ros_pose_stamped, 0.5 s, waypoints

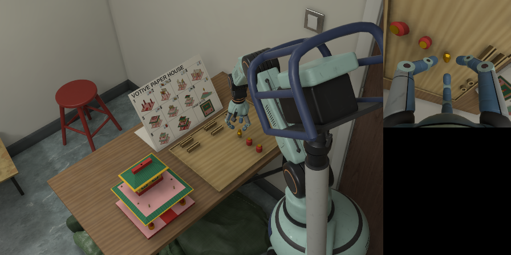R 314 -448 85, 0 0 -100, 87 -50 0, 42, tips 0 -30 146, 25 15 147, -25 14 147. Base. Camera -25 841 1376, 29 -66 -69, -94 -32 -10
pose: {position: {x: 0.3142, y: -0.4483, z: 0.0848}, orientation: {x: -0.866, y: -0.500, z: 0.000, w: 0.003}}
gripper: {position: 0.0421}
thumb: {thumb_x: 0.0000, thumb_y: -0.0295, thumb_z: 0.1463}
index: {index_x: 0.0250, index_y: 0.0146, index_z: 0.1467}
middle: {middle_x: -0.0249, middle_y: 0.0142, middle_z: 0.1467}
base: {forward: 0.0000, left: 0.0000, turn_left: 0.000}

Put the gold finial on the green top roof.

pose: {position: {x: 0.3143, y: -0.4503, z: 0.0383}, orientation: {x: -0.866, y: -0.500, z: 0.003, w: -0.002}}
gripper: {position: 0.0417}
thumb: {thumb_x: 0.0000, thumb_y: -0.0295, thumb_z: 0.1462}
index: {index_x: 0.0246, index_y: 0.0141, index_z: 0.1464}
middle: {middle_x: -0.0251, middle_y: 0.0142, middle_z: 0.1468}
